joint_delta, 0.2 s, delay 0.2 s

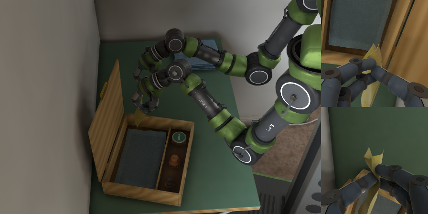R joints -10 13 104 16 -63 161, 631 -84 165, 24 11 -96, -84 -47 -26, 0, tips 0 -5 143, 12 9 144, -12 9 146. L joints -27 11 110 -35 -75 -141, 588 63 189, 29 5 -96, 92 28 29, 0, tips 0 4 141, 12 -6 143, -12 1 147. Torso joints 620. Base. Camera 228 1028 1349, 19 -64 -75, -96 -27 -1

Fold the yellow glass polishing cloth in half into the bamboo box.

R391472520450560530500t500509496i500495498m500488495 L608411597582575395500t500493496i500502499m500512493
